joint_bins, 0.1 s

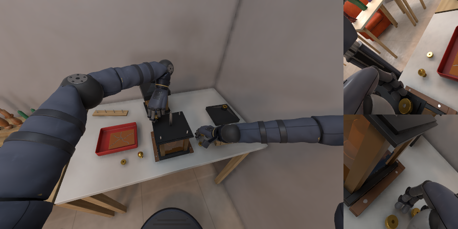R joints 95 52 -125 120 35 -41 71, 479 -163 37, 0 0 -100, 89 45 0, 37, tips 14 21 125, 23 72 126, 6 73 125, -10 41 65, -21 39 59. L joints 97 6 -104 54 122 -116 -149, 530 76 182, 0 0 -100, 94 -33 0, 32, tips 15 -23 124, 23 -70 125, 6 -70 125, -10 -40 66, -21 -39 59. Torso joints 695. Base. Head 0 45. Camera 132 0 590, 71 0 -70, 0 -100 0

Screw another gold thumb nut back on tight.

124 126 128 125 124 129 130 69 128 131 128 128 126 128 128 126 128 128 128 128 128 128 128 133 131 123 131 138 131 134 97 128 129 128 128 127 128 128 127 128 128 128 128 128 128 128 129 128 128 128 128 128
